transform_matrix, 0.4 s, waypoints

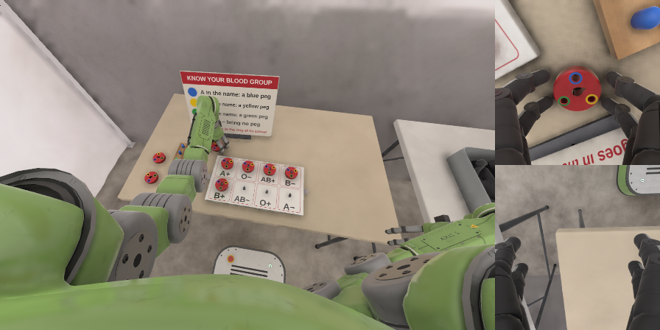R 271 -527 109, 0 0 -100, 1 100 0, 126, tips 18 -74 147, 18 74 147, -18 74 147, -18 -74 147. L 614 251 17, 0 0 -100, 47 88 0, 63, tips 18 39 147, 18 -39 146, -18 -39 147, -18 39 147. Base. Camera 98 10 766, 49 8 -87, 16 -99 0
right matrix: -1.000 0.005 -0.001 0.271 0.005 1.000 0.003 -0.527 0.001 0.003 -1.000 0.109; gripper: 0.126; thumb: 0.018 -0.074 0.147; index: 0.018 0.074 0.147; middle: -0.018 0.074 0.147; ring: -0.018 -0.074 0.147
left matrix: -0.883 0.470 -0.003 0.614 0.470 0.883 0.004 0.251 0.005 0.002 -1.000 0.017; gripper: 0.063; thumb: 0.018 0.039 0.147; index: 0.018 -0.039 0.146; middle: -0.018 -0.039 0.147; ring: -0.018 0.039 0.147
base: 0.000 0.000 0.000

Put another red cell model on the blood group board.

right matrix: -1.000 0.005 0.000 0.271 0.005 1.000 0.003 -0.527 0.000 0.003 -1.000 0.110
left gripper: 0.038; thumb: 0.018 0.027 0.147; index: 0.018 -0.027 0.146; middle: -0.018 -0.026 0.146; ring: -0.018 0.026 0.146
